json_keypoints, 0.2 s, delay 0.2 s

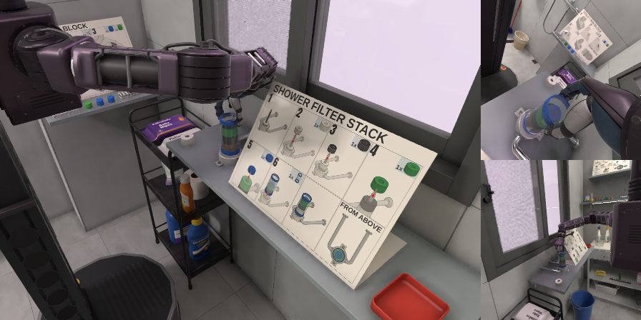R 456 -206 140, 0 0 -100, -17 99 0, 51, tips 13 7 105, 20 71 106, 5 71 105, -8 35 47, -18 35 43. Base. Camera -27 -880 587, 50 64 -58, 79 -61 -1
{"arm": {"points": [456.3, -206.4, 260.0, 462.3, -241.5, 139.9, 450.2, -171.0, 140.0], "thumb": [13.2, 6.7, 104.6], "index": [19.9, 71.0, 105.5], "middle": [4.9, 70.6, 105.1], "ring": [-8.2, 35.2, 47.3], "little": [-18.4, 35.4, 42.6]}, "base": [0.0, 0.0, 0.000]}

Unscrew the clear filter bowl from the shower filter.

{"arm": {"points": [455.9, -206.6, 259.6, 458.0, -246.8, 139.5, 454.3, -166.1, 139.6], "thumb": [12.9, 0.5, 104.6], "index": [19.9, 76.5, 105.6], "middle": [4.7, 76.3, 105.4], "ring": [-8.2, 34.2, 47.3], "little": [-18.1, 35.4, 42.6]}}
